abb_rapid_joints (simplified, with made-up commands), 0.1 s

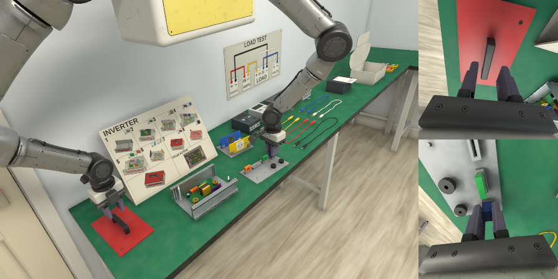R joints -45 30 -16 90 14 -39 119, -2 -355 40, -1 0 -100, 99 -11 -1, 16. L joints 24 50 -103 99 19 -47 -91, 164 285 81, -1 0 -100, 7 -100 0, 34. Torso joints 682. Base. Camera -550 444 694, 66 -55 -52, -68 -72 -10
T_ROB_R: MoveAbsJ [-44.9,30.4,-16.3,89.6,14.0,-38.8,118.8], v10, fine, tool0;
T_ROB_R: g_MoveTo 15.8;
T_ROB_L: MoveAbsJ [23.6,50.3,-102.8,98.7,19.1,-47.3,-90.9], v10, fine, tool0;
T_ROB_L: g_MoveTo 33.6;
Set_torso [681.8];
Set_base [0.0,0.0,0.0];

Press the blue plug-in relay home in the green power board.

T_ROB_R: MoveAbsJ [-44.9,30.4,-16.2,89.6,13.9,-38.8,118.8], v10, fine, tool0;
T_ROB_R: g_MoveTo 0.0;
